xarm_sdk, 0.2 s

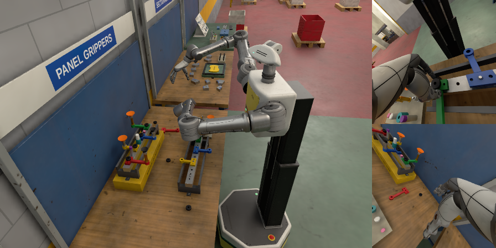R 501 -551 333, 0 0 -100, 98 20 0, 104, tips 9 -10 133, 25 112 135, 6 113 135, -11 113 131. L 405 -147 115, 1 0 -100, 99 13 1, 22, tips 14 -24 134, 17 -77 136, 7 -47 73, -11 -45 65. Base. Camera 499 1126 1134, -1 -81 -58, -100 5 -5
right.set_servo_cartesian([500.6, -550.9, 332.7, -179.9, 0.0, 101.5])
right.set_gripper_position(850)
right.move_thumb(8.8, -10.0, 133.1)
right.move_index(24.9, 112.3, 134.9)
right.move_middle(6.5, 112.7, 135.3)
right.move_ring(-11.4, 113.1, 131.3)
left.set_servo_cartesian([405.1, -146.8, 114.9, 179.6, -0.2, 97.5])
left.set_gripper_position(177)
left.move_thumb(14.2, -24.2, 134.3)
left.move_index(16.6, -77.0, 135.8)
left.move_middle(6.9, -47.0, 73.2)
left.move_ring(-10.9, -44.6, 65.1)
base.move(0.0, 0.0, 0.0)

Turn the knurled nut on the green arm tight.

right.set_servo_cartesian([500.8, -550.9, 332.5, -180.0, 0.0, 101.5])
right.move_thumb(8.8, -9.9, 133.1)
right.move_index(24.9, 112.2, 134.9)
right.move_ring(-11.4, 113.1, 131.4)
left.set_servo_cartesian([408.9, -144.3, 114.1, 179.6, -0.2, 97.5])
left.set_gripper_position(176)
left.move_thumb(14.7, -24.2, 133.9)
left.move_index(16.7, -77.3, 135.7)
left.move_middle(6.9, -47.0, 79.2)
left.move_ring(-10.9, -43.7, 69.5)
base.move(0.1, 0.0, 0.0)
